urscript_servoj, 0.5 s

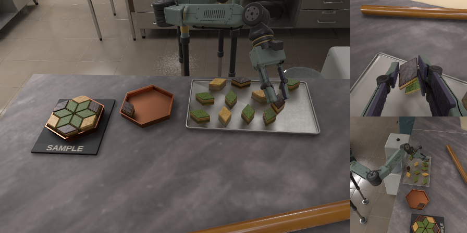R joints 52 96 -78 100 -120 64 49, 925 5 961, 79 7 -61, 10 -100 0, 33. Torso joints 576. Camera 1503 -343 1541, -69 5 -72, 15 99 -7
servoj([0.8991, 1.6719, -1.3612, 1.7369, -2.0954, 1.1085, 0.8618])
rq_move(185)
set_torso([0.576])

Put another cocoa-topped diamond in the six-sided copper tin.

servoj([1.1317, 1.6544, -1.3195, 1.8183, -2.0680, 1.1303, 0.8295])
rq_move(191)
